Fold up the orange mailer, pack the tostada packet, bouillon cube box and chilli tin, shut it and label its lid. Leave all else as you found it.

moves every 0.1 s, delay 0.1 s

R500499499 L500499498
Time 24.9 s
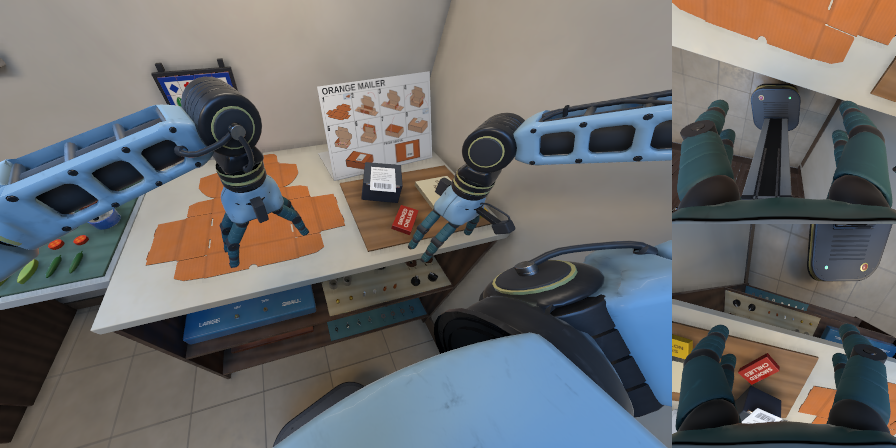C549 R557599326500600500415500447112t519434631i519566631m481566631r481434631e602510274 L468584314500600500585500553112t519566631i519434631m481434631r481566631e414540261 E469549

E510501
E535503
E568505
L499500499 E598507
E614508
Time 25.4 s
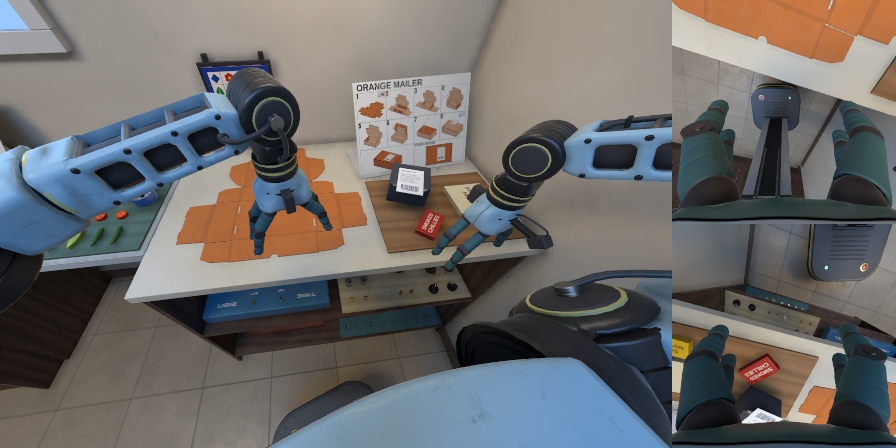C550 R573598315500600500407500463112t519434631i519566631m481566631r481434631e608510256 L484584318500600500593500537112t519566631i519434631m481434631r481566631e421539276 E479550

E611508
E590507
E556504
hold
hold
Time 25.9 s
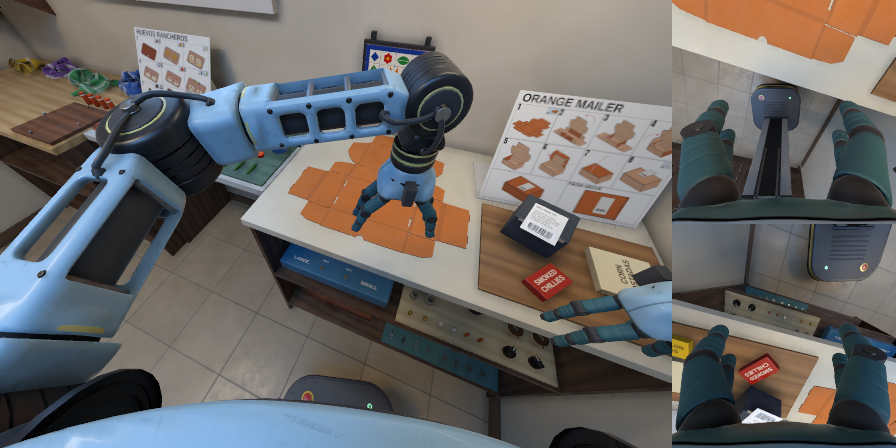C552 R604598271500600500401500511112t519434631i519566631m481566631r481434631e607509202 L527583317500600500599500489112t519566631i519434631m481434631r481566631e452539309 E507552

hold
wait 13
Rt500495498i500505498m500505498r500495498
Rt500485493i500515493m500515493r500485493
Rt500477486i500523486m500523486r500477486
Rt500477484i500524484m500524484r500476484
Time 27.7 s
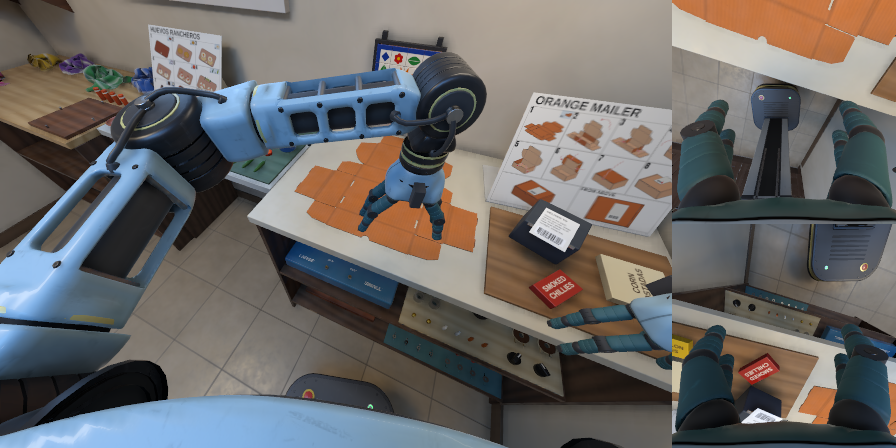C552 R605598269500600500401500513112t519431630i519568630m481568630r481432630e606509200 L529583316500600500599500487112t519566631i519434631m481434631r481566631e453539310 E508552

Rt500485488i500517487m500517487r500483487
hold
hold
hold
R498499499 L499499499
R498494499e501495501 L499494499e501495500
